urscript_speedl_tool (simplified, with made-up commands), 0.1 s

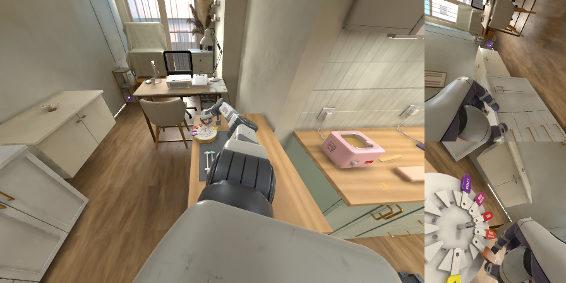R -42 577 839, 0 89 45, -100 -4 8, 5, tips 15 33 124, 16 62 126, 7 44 67, -10 41 60, -21 41 55. L -511 316 -281, -57 82 2, 6 6 -100, 12, tips 15 -28 125, 16 -66 126, 7 -43 74, -10 -40 66, -22 -39 59. Base. Head -73 42. Camera 640, 0 67 74, 100 0 0

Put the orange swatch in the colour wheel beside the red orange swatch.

right: speedl(in_tool([0.009, 0.003, 0.018, 0.00, 0.00, 0.00]), a=5)
right: rq_move(255)
right: set_thumb([0.000, 0.000, 0.000])
right: set_index([0.000, 0.000, 0.000])
right: set_middle([0.000, 0.000, 0.000])
right: set_ring([0.000, 0.000, 0.000])
right: set_little([0.000, 0.000, 0.000])
left: speedl(in_tool([0.000, 0.000, 0.000, 0.00, 0.00, 0.00]), a=5)
left: rq_move(224)
left: set_thumb([0.000, 0.000, 0.000])
left: set_index([0.000, 0.000, 0.000])
left: set_middle([0.000, 0.000, 0.000])
left: set_ring([0.000, 0.000, 0.000])
left: set_little([0.000, 0.000, 0.000])
set_base([0.000, 0.000, 0.00])
set_head([0.00, 0.00])
